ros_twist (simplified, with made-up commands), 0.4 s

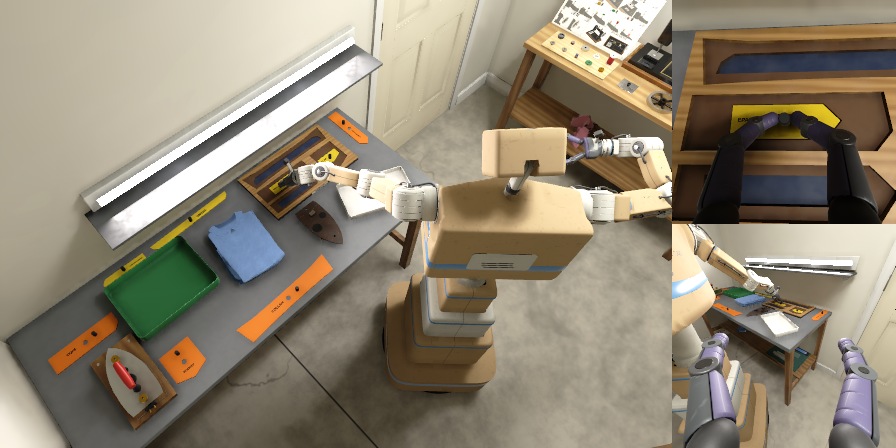R 368 -283 331, 9 98 -17, 99 -10 -4, 126, tips 0 -74 146, 0 74 147. L 428 726 27, 43 48 -76, 73 -68 -1, 12, tips 0 15 146, 0 -13 146. Base. Camera -779 470 1684, 51 2 -86, 3 -100 0

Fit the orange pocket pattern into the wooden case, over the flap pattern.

right_twist: {linear: {x: 0.000, y: 0.001, z: 0.000}, angular: {x: 0.00, y: 0.00, z: 0.00}}
right_gripper: {position: 0.126}
right_thumb: {thumb_x: 0.000, thumb_y: 0.000, thumb_z: 0.000}
right_index: {index_x: 0.000, index_y: 0.000, index_z: 0.000}
left_twist: {linear: {x: -0.009, y: 0.008, z: 0.043}, angular: {x: 0.02, y: -0.02, z: -0.02}}
left_gripper: {position: 0.039}
left_thumb: {thumb_x: 0.000, thumb_y: 0.027, thumb_z: 0.000}
left_index: {index_x: 0.000, index_y: -0.034, index_z: 0.001}
cmd_vel: {linear: {x: 0.000, y: 0.000}, angular: {z: 0.000}}
